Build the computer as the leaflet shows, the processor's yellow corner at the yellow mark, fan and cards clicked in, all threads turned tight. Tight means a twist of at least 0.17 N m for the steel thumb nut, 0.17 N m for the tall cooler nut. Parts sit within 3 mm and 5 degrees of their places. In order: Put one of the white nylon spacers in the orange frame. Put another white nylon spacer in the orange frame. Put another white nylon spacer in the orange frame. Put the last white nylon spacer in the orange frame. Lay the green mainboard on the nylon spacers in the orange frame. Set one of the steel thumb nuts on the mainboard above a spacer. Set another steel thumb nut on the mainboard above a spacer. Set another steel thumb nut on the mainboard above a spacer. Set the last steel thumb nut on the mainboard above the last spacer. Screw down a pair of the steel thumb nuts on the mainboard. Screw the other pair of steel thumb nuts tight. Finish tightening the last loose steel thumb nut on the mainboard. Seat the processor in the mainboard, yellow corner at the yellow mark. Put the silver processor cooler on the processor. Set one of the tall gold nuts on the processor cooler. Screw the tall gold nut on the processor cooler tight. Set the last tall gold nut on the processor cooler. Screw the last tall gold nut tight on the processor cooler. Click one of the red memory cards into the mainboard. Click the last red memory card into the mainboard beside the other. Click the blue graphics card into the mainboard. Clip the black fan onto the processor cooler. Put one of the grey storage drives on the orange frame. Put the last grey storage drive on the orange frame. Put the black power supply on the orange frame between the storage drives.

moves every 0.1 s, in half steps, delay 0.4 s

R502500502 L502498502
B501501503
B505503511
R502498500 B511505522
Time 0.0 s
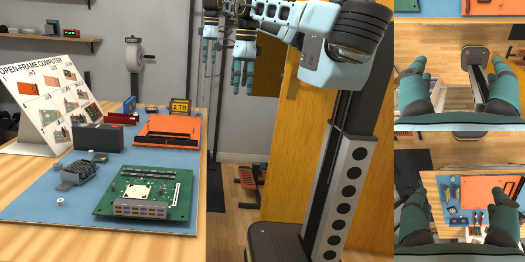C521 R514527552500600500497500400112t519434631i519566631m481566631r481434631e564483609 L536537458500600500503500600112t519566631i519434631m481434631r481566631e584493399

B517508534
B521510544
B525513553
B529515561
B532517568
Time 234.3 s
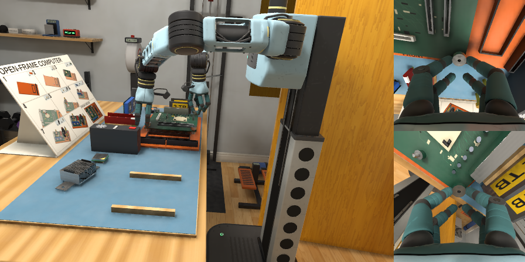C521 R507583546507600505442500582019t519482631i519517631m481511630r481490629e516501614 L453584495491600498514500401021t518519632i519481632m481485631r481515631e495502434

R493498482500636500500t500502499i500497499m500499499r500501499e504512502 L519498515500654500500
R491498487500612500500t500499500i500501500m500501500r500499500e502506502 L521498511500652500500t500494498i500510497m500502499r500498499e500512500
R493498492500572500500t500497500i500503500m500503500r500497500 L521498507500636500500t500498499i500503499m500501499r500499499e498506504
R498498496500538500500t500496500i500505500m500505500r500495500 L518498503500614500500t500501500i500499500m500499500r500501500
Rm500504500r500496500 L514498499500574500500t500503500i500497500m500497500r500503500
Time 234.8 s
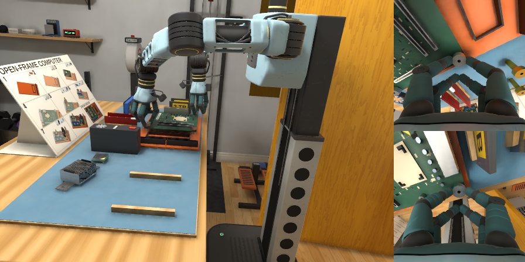C521 R507584542508600496543500590018t518482631i519517631m481507628r481494628e517505615 L454584498493600505438499421019t518517631i519482631m481493628r481506628e495503433

R502500498i500502500m500504501r500496501 L508498497500538500500t500504500i500496500m500496500r500504500
Rt501500500m500507502r500492502
Rm500508502r500491502 Lt500501500i500499500m500493501r500507501
Rt500501500m500507502r500492502 Li500501500m500491502r500508502
Rm500505502 Lm500491502r500509503
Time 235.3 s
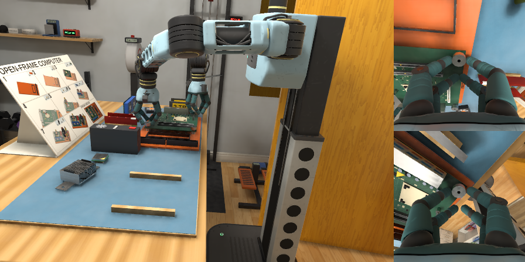C521 R506583540505600493582500557027t518478631i519521631m481511628r481490628e517506616 L458584500500600508400500500023t518519631i519480631m481492628r481508628e495504433

R504500500500484502500m500503501r500497501 L500498500500484500500m500493502r500507502
R508500501500454502500 L498498500500454500500
R513500507500418502500 L492498499500418500500r500503501
R513500513500384500500m500501500 L488500495500384500500e500492502
R511498517500362500500r500499500 L483500491500362500500e498492506
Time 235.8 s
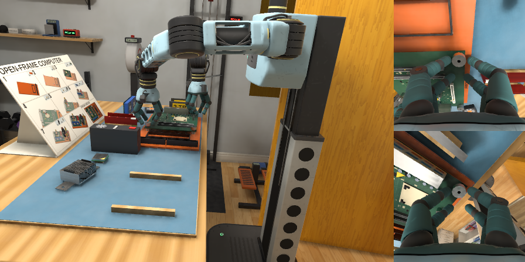C521 R506583540505600493582500557028t519478631i519522631m481519630r481481630e517506615 L458584500500600508400500505028t518522631i519478631m481484629r481515629e495504433

R507498520502352500500e489480493 L485498487500352500500e500488504
R504498522502348500500e489478491 L487498481500346500500e498490506
R497498520502346500500e489478491 L491498479500346500500e498490506
R495500518500356500500t500505500i500494500m500495500r500504500e491482493 L494498478500356502500t500496500i500505500m500504500r500495500e496494504
R493498515500374500500 L501498480500374500500e498496504
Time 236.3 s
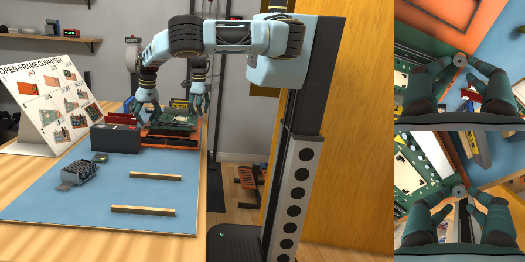C521 R507584542508600497537500593027t518478631i519522631m481521631r481479631e517505615 L456584500496600507414500449027t518521631i519478631m481479631r481522631e495503433

Rt500505500m500495500r500504500 L503498488500424500500t500496500i500505500m500504500r500495500
R502498500500490500500t500499500i500500499m500495500r500504500 L502500498500490500500t500501500i500500499m500504500r500495500
R507500491500558500500t500501500i500497499m500499500r500501500 L503500508500558500500t500498499i500504498m500502499r500497499
R511500485500608500500t500505498i500492497m500495498r500504498 L505500516500608500500t500495498i500509497m500506498r500493497e500506500
R509500481500636500500t500509497i500486496m500491496r500509497 L507498520500636500500t500491497i500514495m500510496r500490495e502504498
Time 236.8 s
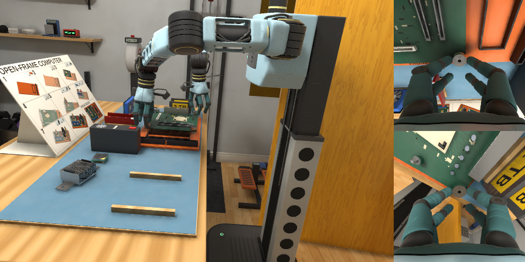C521 R507584546507600505445500583023t518481631i519520631m481520631r481480631e515500614 L454584496492600500493500400023t518520631i519480631m481480631r481520631e495501434

R506498478500650500500t500510496i500484494m500489495r500511495 L511498519502650500500t500491497m500510496r500490496e500504500
R502498478500654500500i500485495r500508497 L517498517502654500500
R496498476500654500500m500495498 L519498513502654500500t500491497i500512496m500503499
R493498480500644500500e506516506 L521498511500644502500
R493498484500626500500e504510504 L521498507500626502500
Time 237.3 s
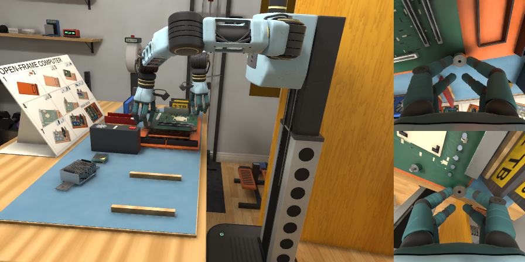C521 R507584546507600504459500591020t518482631i519519631m481514630r481485630e516502614 L454584497492600502477500403020t518519631i519482631m481486630r481512630e495502434

Rt500505499i500492498m500499500r500501500 L514498503500576500500t500496499i500506498m500501500r500499500
R502498498500510502500t500499500i500500499m500501500r500501500 L504498500500510500500t500501500i500500499m500500499r500501500
R508498505500442502500t500498500i500502500m500502500r500498500 L494498498500442500500t500502500i500498500m500498500r500502500e500496502
R511498513500392500500t500496500i500504500m500504500r500496500 L488498495500392500500t500503500i500497500m500497500r500503500
R511500517500364500500 L483498489500364500500t500502500e497490508
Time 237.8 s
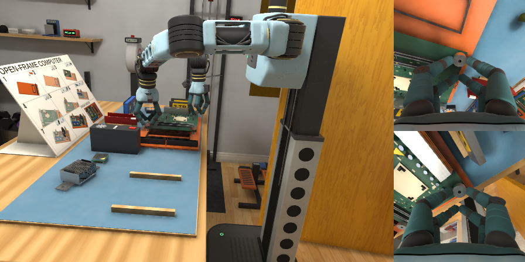C521 R506584541507600495566500575019t518483631i519518631m481506627r481492627e517506615 L457584500498600508402500482018t518518630i519483631m481492627r481506627e495504433

R508500522500350500500m500503500e494482494 L483498485500350500500r500502500e498490506
R504500522500346500500m500508502r500494502e491480493 L487498481500346502500m500497500r500503500e498492506
R498498522500346500500m500509503r500492503e491478491 L491498479500346502500t500499500m500493502r500508502e498490504
R495498518502356500500t500505500i500494499m500503503r500498503 L496500478500356502500t500496501i500504501m500497504r500504504e496492506
R493498515502374500500m500500502r500500502 L501500480500374500500m500498503
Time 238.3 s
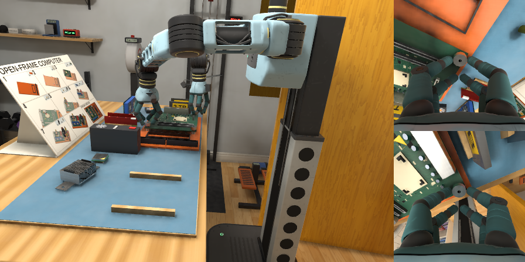C521 R507583542508600497537500593026t518479631i519521631m481509627r481489627e517504615 L456584500496600507414500449025t518521631i519480631m481490628r481509627e495503433

R497498508502424500500t500505500i500494500r500502501 L501500488500424500500t500496500i500504500m500501502r500500502
R500498500500492500500t500501499i500498499m500501500r500501500 L502498498500492500500t500499499i500502499m500499500
R507500491500558500500t500504498i500493497m500496498r500505498 L503498508500558500500t500496498i500507497m500505498r500495498
R511500485500608500500t500507497i500489495m500491496r500509496 L505498516500608500500t500492497i500512495m500510496r500491496e500506500
R509498481500636500500t501508497i500487495m500489496r500510496 L507498520500636500500t500491497i500514495m500511495r500489495e500508500
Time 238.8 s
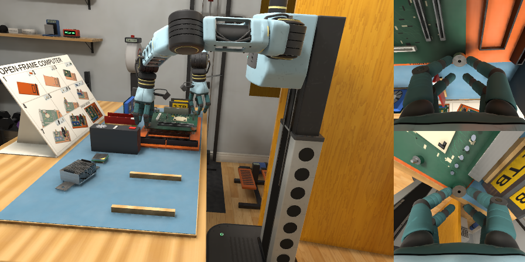C521 R507584547506600505438500578022t518481631i519519631m481516630r481484631e515500613 L454584496491600500501500400021t518519631i519481631m481485631r481514631e495501434

R506498478500650500500t501508497r500508497 L511498519500648500500e500508500
R502498476498654500500e506514506 L517498517502652500500t500491497m500505498e500510500
R496498476498654500500r500503499 L519498515502654500500m500504499e500508500
R493498480500644500500t500504499i500494498m500499499r500501499 L521498511502644500500t500495498i500506498m500502499r500498499
R491498485500626500500t500499500i500499500m500500499r500499500 L520498505500626500500t499500500i500500499m500500499r500500501
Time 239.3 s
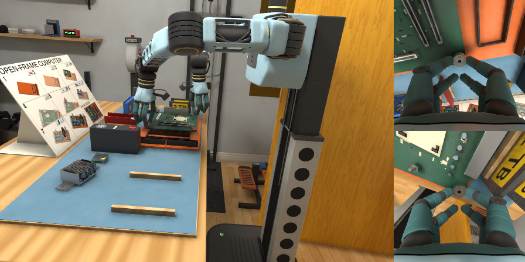C521 R507584545508600503469500595019t518482630i519518630m481509628r481492628e516502614 L454584497492600503467500406018t518518631i519483631m481493628r481507628e495502434

R493498488500592500500t500497500i500502500m500502500r500498500 L516498503500592500500t500502500i500498500m500498500r500502500
R496498494500554502500t500496500i500503500m500504500r500496500 L510498501500554500500t500504500i500496500m500496500r500504500
Rr500497500
Rt500499500
Rt500501500m500507502r500493502 Lt500499500m500493502r500508502
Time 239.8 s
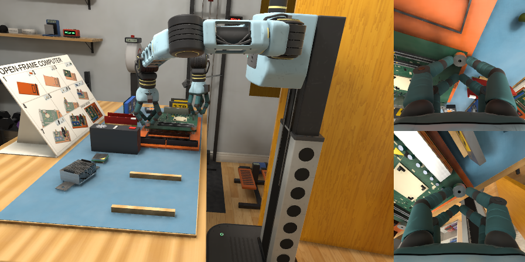C521 R506584541507600495567500575020t519482630i519518631m481507627r481493627e517505615 L457584500499600509402500481019t519518631i519483631m481493628r481507628e495504433

Rt500501500m500508503r500491502 Lt500499500m500491502r500509502
R504500500500494500500t500500501m500509503r500491502 L502498498500496500500m500491502r500509502
R506500502500470500500r500494502 L498500498500470502500t500501500m500494502r500506502
R510500505500438498500m500504501 L494500496500438502500m500496501r500504501e500492500
R513500509500400498500r500498501 L488500495500400502500m500498501
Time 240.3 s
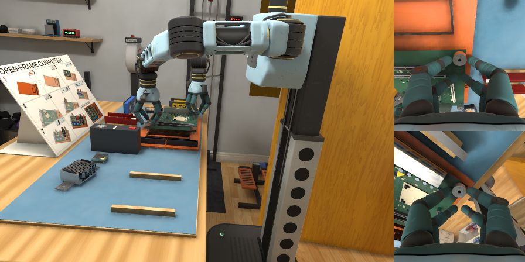C521 R506583540505600493582500557027t519478630i519521631m481511627r481489628e517506615 L458583500501600509400500505027t518522631i519479631m481489628r481511628e495504433

R513500515500372500500m500502501r500498501 L483500491500374500500
R509500519498354500500e494482494 L483498487500356500500e498492506
R506498522500348500500 L485498483500348500500e498490506
R502498522500346500500 L489498481500346500500m500499500e498486506
R497498520500350500500t500506500i500496501m500495500r500505500 L492498478500348502500t500496500i500504500m500504500r500496500
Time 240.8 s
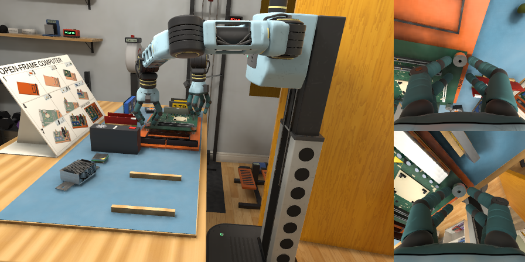C521 R507584541507600495562500578026t519479631i519521631m481520630r481480631e517505615 L457584500498600508403500476027t518522631i519479631m481479630r481521631e495504433

R493498517500366500500 L499498480500366502500
R493500513500394500500t500506500m500495500r500505500 L501500484500394500500t500496500i500504500
R498500504500456500500t500502499i500498499 L502500494502458500500t500496500i500499500m500504500r500496500
R504500496500524500500t500505498i500493497m500496498r500505498 L502500502500524500500t500501500i500501500m500502500r500498500e500498500
R507498487500586500500t500507497i500488496m500491497r500509497 L503498512500586500500t500498499i500506498m500504499r500496499
